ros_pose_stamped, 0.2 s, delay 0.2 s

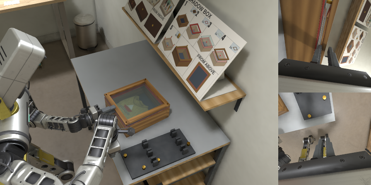R 398 -171 992, 0 0 -100, 13 -99 0, 9. L 465 127 915, 97 26 -4, 3 1 100, 20. Base. Camera 341 -751 1945, 20 67 -72, 96 -28 0
right_pose: {position: {x: 0.3980, y: -0.1706, z: 0.9920}, orientation: {x: -0.998, y: -0.064, z: 0.001, w: 0.002}}
right_gripper: {position: 0.0095}
left_pose: {position: {x: 0.4653, y: 0.1270, z: 0.9147}, orientation: {x: 0.438, y: 0.571, z: 0.550, w: 0.424}}
left_gripper: {position: 0.0196}
base: {forward: 0.0000, left: 0.0000, turn_left: 0.000}

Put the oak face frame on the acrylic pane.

right_pose: {position: {x: 0.3979, y: -0.1707, z: 0.9920}, orientation: {x: -0.998, y: -0.064, z: 0.000, w: 0.002}}
right_gripper: {position: 0.0097}
left_pose: {position: {x: 0.4508, y: 0.1238, z: 0.9144}, orientation: {x: 0.438, y: 0.571, z: 0.550, w: 0.424}}
left_gripper: {position: 0.0194}
base: {forward: 0.0001, left: 0.0000, turn_left: 0.000}
